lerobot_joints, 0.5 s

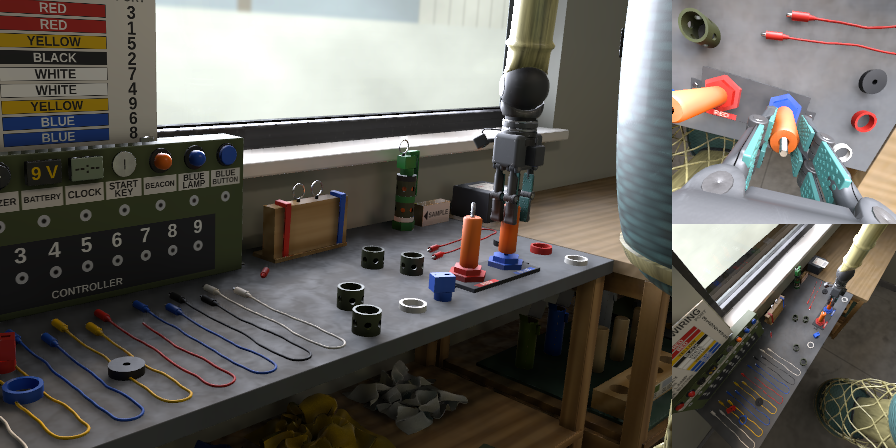R joints 131 27 -24 118 18 -8 -41, 510 -544 114, 0 0 -100, -21 -98 0, 29. Torso joints 844. Base. Camera 5 784 423, 54 -80 -24, -82 -57 5
{"j1.pos": 130.8, "j2.pos": 26.6, "j3.pos": -24.2, "j4.pos": 118.0, "j5.pos": 18.3, "j6.pos": -7.9, "j7.pos": -41.4, "grip.pos": 26, "t1.pos": 844.0, "forward.pos": 0.0, "left.pos": 0.0, "turn_left.pos": 0.0}

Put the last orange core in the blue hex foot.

{"j1.pos": 130.0, "j2.pos": 26.8, "j3.pos": -23.7, "j4.pos": 117.8, "j5.pos": 18.2, "j6.pos": -7.4, "j7.pos": -41.3, "grip.pos": 0, "t1.pos": 843.9, "forward.pos": 0.0, "left.pos": 0.0, "turn_left.pos": 0.0}
